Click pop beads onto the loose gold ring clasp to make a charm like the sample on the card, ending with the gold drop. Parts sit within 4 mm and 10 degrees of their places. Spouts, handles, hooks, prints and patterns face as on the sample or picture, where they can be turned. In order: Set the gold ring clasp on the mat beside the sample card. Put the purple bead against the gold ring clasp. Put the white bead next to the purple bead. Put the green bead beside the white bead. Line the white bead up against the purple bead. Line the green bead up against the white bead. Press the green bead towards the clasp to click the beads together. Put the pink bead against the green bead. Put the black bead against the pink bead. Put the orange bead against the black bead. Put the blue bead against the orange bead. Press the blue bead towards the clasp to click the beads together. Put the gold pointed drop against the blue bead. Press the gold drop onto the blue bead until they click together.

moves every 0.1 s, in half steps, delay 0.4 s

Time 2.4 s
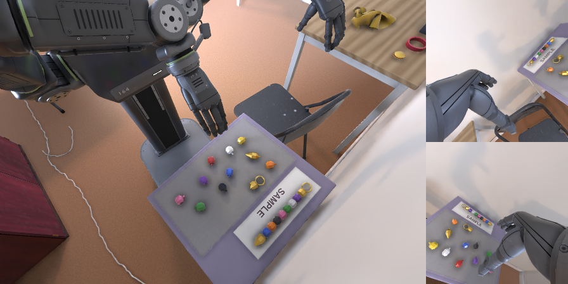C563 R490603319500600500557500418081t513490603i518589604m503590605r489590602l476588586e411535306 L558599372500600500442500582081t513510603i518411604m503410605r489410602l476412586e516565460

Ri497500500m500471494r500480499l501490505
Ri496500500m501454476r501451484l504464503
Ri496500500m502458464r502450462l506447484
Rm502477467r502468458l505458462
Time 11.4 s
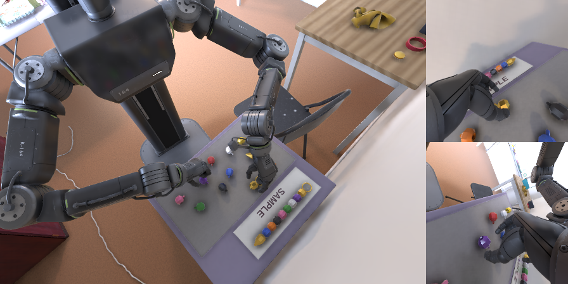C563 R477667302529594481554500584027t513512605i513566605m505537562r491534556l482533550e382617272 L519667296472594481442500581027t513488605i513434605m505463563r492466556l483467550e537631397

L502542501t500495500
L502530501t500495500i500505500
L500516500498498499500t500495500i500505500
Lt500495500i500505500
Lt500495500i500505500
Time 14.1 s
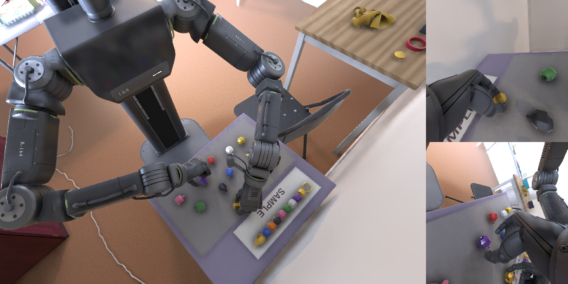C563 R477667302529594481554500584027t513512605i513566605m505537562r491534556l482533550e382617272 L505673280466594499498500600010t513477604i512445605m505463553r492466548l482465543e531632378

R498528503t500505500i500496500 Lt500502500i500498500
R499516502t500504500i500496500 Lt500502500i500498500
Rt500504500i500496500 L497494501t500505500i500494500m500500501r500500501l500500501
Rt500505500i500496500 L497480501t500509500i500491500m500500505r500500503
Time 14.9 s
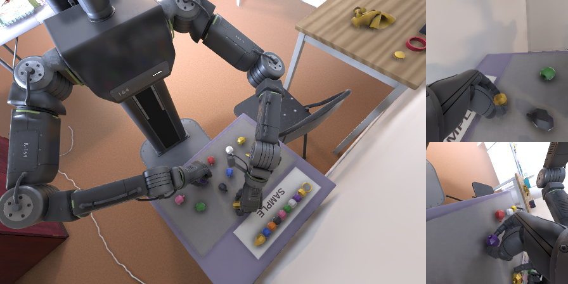C563 R477673302529594481554500584013t513521605i513557605m505537562r491534556l482533550e382620273 L505673280466594500500500600018t513482605i512440606m505463554r492467549l481466544e531632378

R536450456500466500500t501514496i502487496 L537506539508522484500m500500502r499499503l500500502
R563464421499440502500m500500497l501500498 L527524528505516487500r499500502
R584482399500422500500t501514496m500500497r500500498l500500498 L514530515m500500501
R585506401501420498500i501487496r500500498e656494531 L505528508l500500501
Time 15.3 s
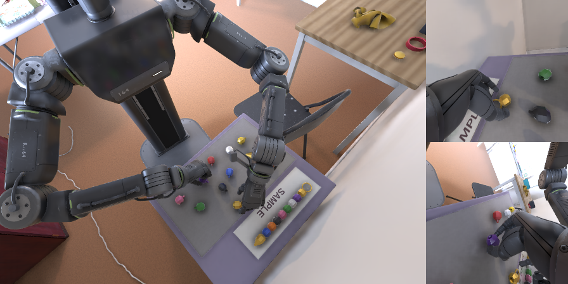C563 R477670301529594482553500585011t513522605i513556605m505537562r491534555l482533550e382619273 L507667283470595503505498600026t513487605i512434606m505464561r492466553l482467548e533628378

R568526422502434497500m500500497r500500498l500500498e647490539 L501524503
R541540455501458498500e605484535 L499516502
R517546480498480499500m500500498r500500498l500501498e563492524
R502534492m500500498r500500498
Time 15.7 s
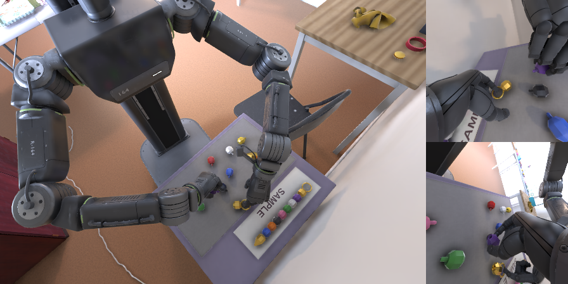C563 R487665288532594492522501598010t513524604i513555605m505537558r492534552l482533547e394617273 L512671287477597508513495599026t513488605i512434606m505464562r491466555l482467549e535627381

hold
Rm500501498r500501498l500501498
hold
hold
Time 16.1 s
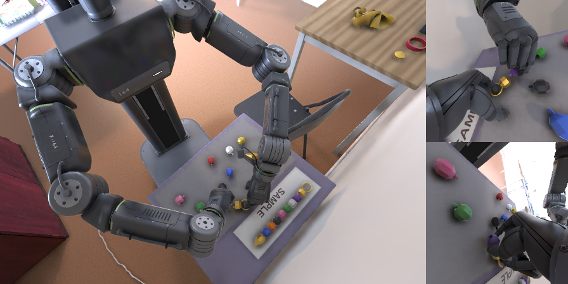C563 R495671281534594502498499600010t513523604i513555605m505537555r492534550l482534545e414615278 L512673287477597508513495599026t513488605i512434606m505463562r491466555l482467550e534628381

hold
R502500501500498500500t500507498i501494498
R506502501t500499500i500499500
R512502503500496500500i500501500e528492512
R515500502t500499500i500501500e528486512
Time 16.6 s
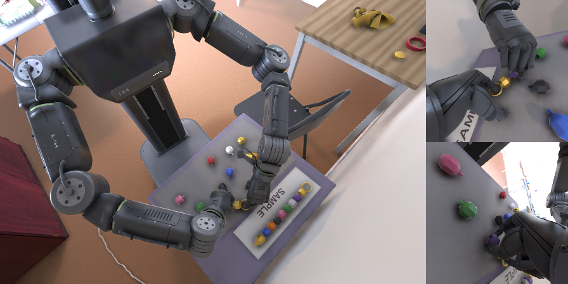C563 R495673280534594501498500600010t513523604i513555605m505538553r492534548l482535543e415615279 L512673287477597508513495599026t513488605i512434606m505463562r491466555l482467550e534628381

Rt500498500i500502500
R504494500t500497500i500503500
R499480502t500491500i500509500m500499504r500500503l500499503
R497464505500504500500m500500505r500499503
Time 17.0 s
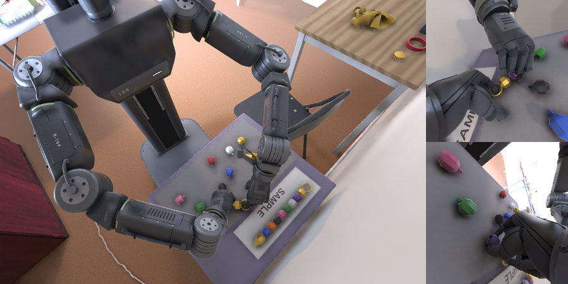C563 R496673280534594502496500600013t513522604i512556605m505538553r492534548l482535543e417615280 L512673287477597508513495599026t513488605i512434606m505463562r491466555l482467550e534628381

R487456522498518499500m500500505l501499505
R478460548498538499500m500500505r500500504l501499503
R469474587498562499500m500499504r500500504l500500502
R473484619500582500500m500499503l500500501
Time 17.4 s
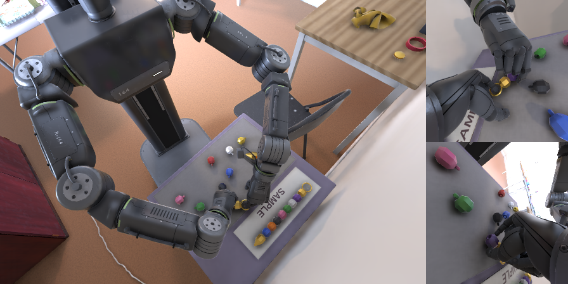C563 R497672280534594501496500600021t513516604i512563605m505537555r492534549l482534544e419613280 L512673287477597508513495599026t513488605i512434606m505463562r491466555l482467550e534628381

R483492637503584499500r500500502l500500501
R498494636505576496500m500500501l500500501
R510496636505568496500r500500501l500500501e534468506
R523498642504564498500e553524520
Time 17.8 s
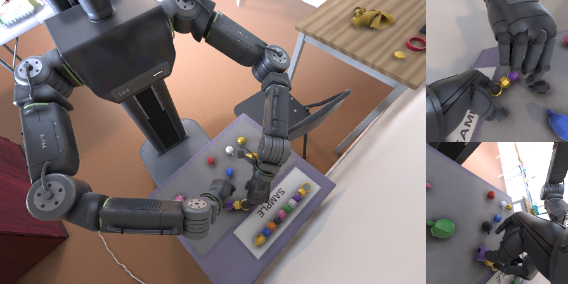C563 R494666288533594491520503598027t512512604i512566605m505537561r492534554l482533548e408609275 L512673287477597508513495599026t513488605i512434606m505463562r491466555l482467550e534628381

R532498638505562496500e567566533 L499498502
R536500615503554495500e570572539
R531500581503540495500e557552534
R517500545502524497500
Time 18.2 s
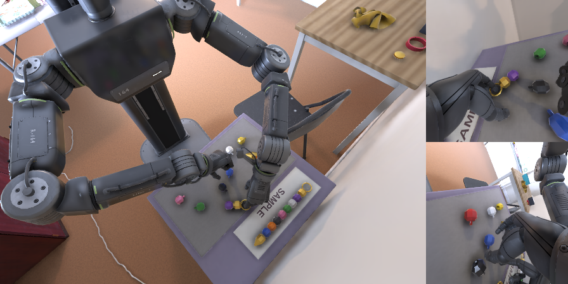C563 R494666310526594478560503580027t513512604i512566605m505536562r492534555l482533549e405600272 L512673287477597508513495599026t513488605i512434606m505463562r491466555l482467550e534628381

R507500520
hold
hold
hold
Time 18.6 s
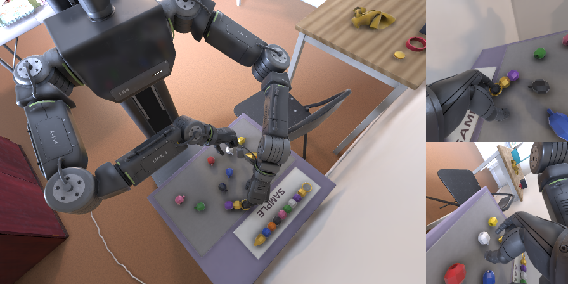C563 R499666328520594473580500560027t513512604i512566605m505537562r492534555l482533549e415610278 L512673287477597508513495599026t513488605i512434606m505463562r491466555l482467550e534628381

R497520501t500502500i500498500 L493498503
R497536501t500505500i500495500 L489496503500498500500
R497540501t500505500 L489496503
R498530499t500505500i500495500
R497516501t500504500i500495500 L496498502
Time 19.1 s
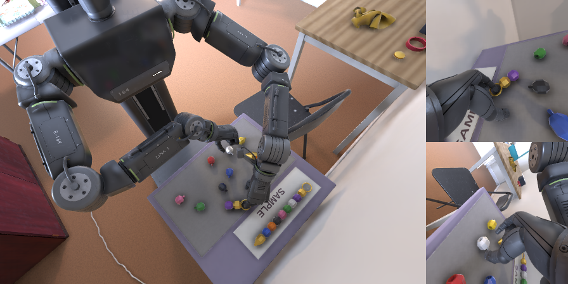C563 R500667329520594472582500558027t513512604i512566605m505537562r492534555l482533549e417612279 L512673287477597508513495599026t513488605i512434606m505463562r491466555l482467550e534628381

Rt500504500i500495500
Rt500504500i500495500
R497496501t500504500i500495500
R497482501t500504500i500495500
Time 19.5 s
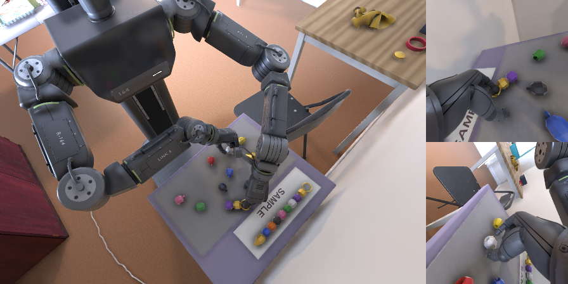C563 R500672329520594472582500558020t513517604i512561605m505537562r492534555l482533549e417616280 L511673288477597508513495599026t513488605i512434606m505463562r491466555l482467550e534628381

R498466496500496500500t500501500i500499500
R491452476500484500500t500506498i501494498m500500499r500500499
R485450451499470502500t501511497i502489497m500500497r500500498l501500498
R475464420499454502500t501513496i502487496r500500497
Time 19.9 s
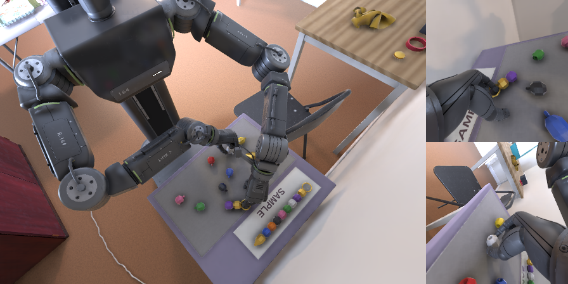C563 R500673329520594472582500558013t513521605i512556605m505537562r492534555l482533549e417616280 L511673288477597508513495599026t513488605i512434606m505463562r491466555l482467550e534628381

R471480396500442500500m500500497
R469490377501434498500t501513497i502487496m500500497r500500498l500500498
R470492368501430498500r500500498
R467494364501424498500m500500497r500500498l500500498
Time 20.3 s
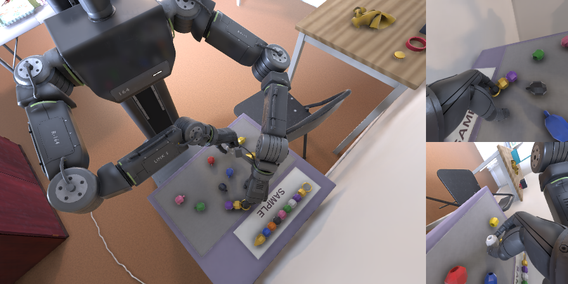C563 R499667326521594474577500564011t513522604i513555605m505537561r492534554l482533549e415610277 L511673288477597508513495599026t513488605i512434606m505463562r491466555l482467550e534628381

R464498362501418498500
R463506371504420498500m500500497r500500498l500501498
R470520391504432498500e533528515
R476536423503452499500
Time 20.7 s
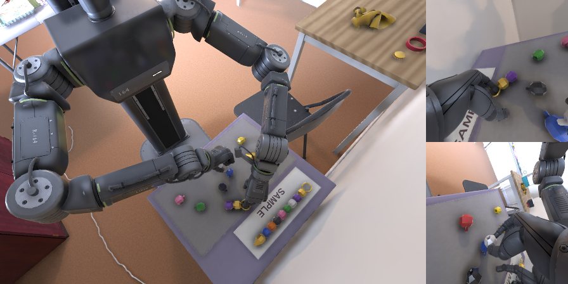C563 R495665310527594480555502584010t513523604i513554605m506537558r492533552l482534547e405602272 L511673288477597508513495599026t513488605i512434606m505463562r491466555l482467550e534628381

R488546458500472500500t501513496m500501498r500501498l500501498
R493544484
R497530498
Rt501509498i501492498r499501499
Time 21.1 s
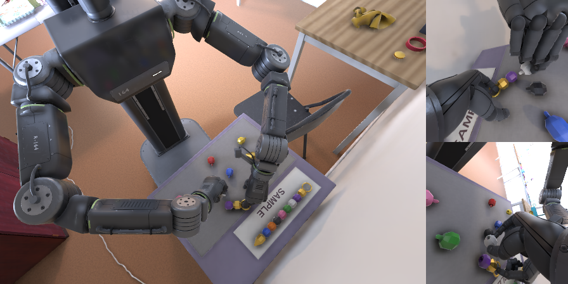C563 R489665286534594497509500600010t513523604i513553605m506537554r492533549l482534544e403610273 L511673288477597508513495599026t513488605i512434606m505463562r491466555l482467550e534628381

Rt501507498i501493498
Rt501509498i501491498r499501500
Rt501510498i501490497r500501500
Rt501508498i501491497 L500500500500502500500
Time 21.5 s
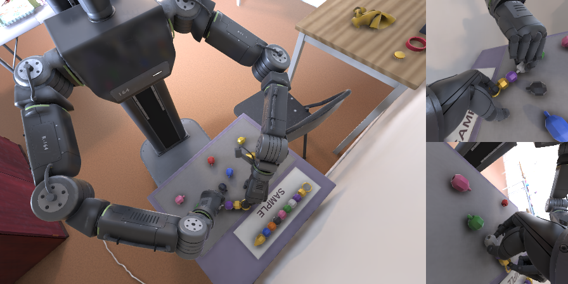C563 R488672280534594502497499600010t513523604i513554605m506538552r492534548l482535543e407613275 L511673288477597508513495599026t513488605i512434606m505463562r491466555l482467550e534628381

R504506500499498502500t501503499i501496499 L503498499500516500500
R511506502499496502500t500499500i500501500r500499500 L507498500500532500500
R516506500t500498500i500501500 L509498496500546500500
R516504500t500498500i500501500 L510500494500552500500
